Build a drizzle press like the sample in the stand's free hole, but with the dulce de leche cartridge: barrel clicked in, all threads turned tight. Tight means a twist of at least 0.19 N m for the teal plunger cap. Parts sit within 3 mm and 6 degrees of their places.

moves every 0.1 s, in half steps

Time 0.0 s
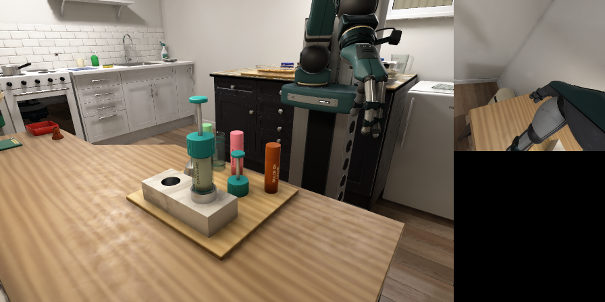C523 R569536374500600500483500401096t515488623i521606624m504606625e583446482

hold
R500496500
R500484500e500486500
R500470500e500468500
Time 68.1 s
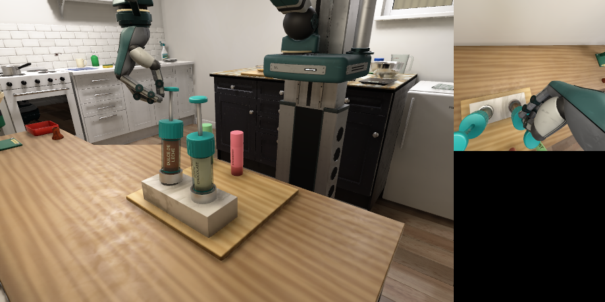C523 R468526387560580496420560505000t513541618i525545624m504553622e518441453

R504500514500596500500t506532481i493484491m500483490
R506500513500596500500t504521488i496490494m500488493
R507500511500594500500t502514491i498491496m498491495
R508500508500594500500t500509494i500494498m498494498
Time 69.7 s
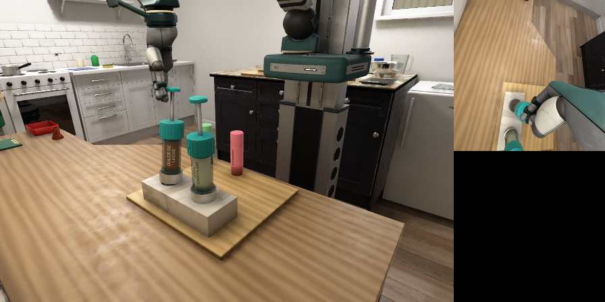C523 R469527388513580441483560578000t512548617i520543622m508552623e525430457

R496500499t500483503i507528507m499515502
R494500500t500466504i507539506m498526503
R496500499t499460505i505538504m500530503
R498500499t500472503i500521500m500522502
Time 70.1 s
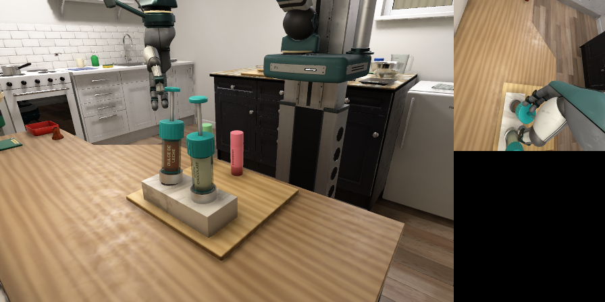C523 R468527388513580441483560578049t512516621i528580629m506579626e524431457

Ri499508498m500510500
Rt502497501i498503498
Rt501500501i498500498m500500499
Rt501501501
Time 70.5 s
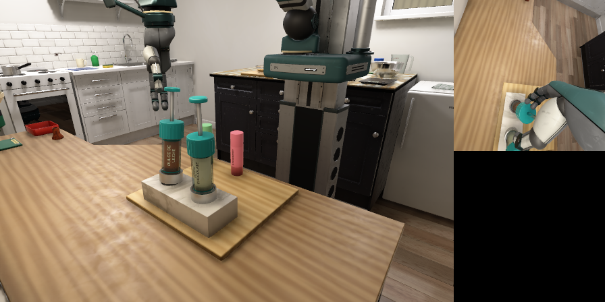C523 R468527388513580441483560578059t513510623i525584626m506584626e524431457

Rt501500501
R500496500t501500501
R500492500
R500490500t501501501i499500499m501499499
R500490500t501501501
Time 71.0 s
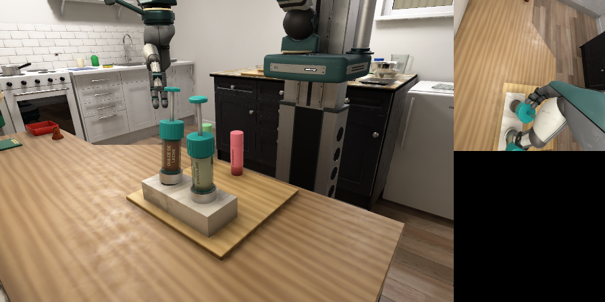C523 R468526388513580441483560578059t514509624i525584626m506584626e524431457

hold
hold
hold
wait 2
R498502501
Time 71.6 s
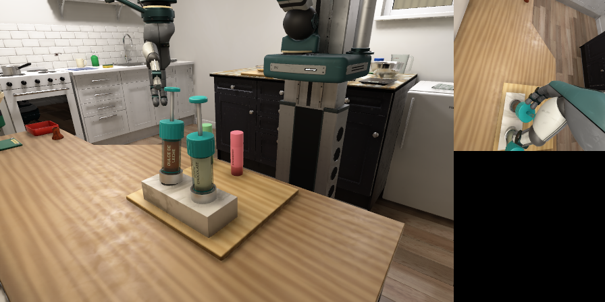C523 R468525388513580441483560578058t515510625i524584625m507583625e525430457

hold
hold
hold
R514498513492474508500
R527496524486446516500
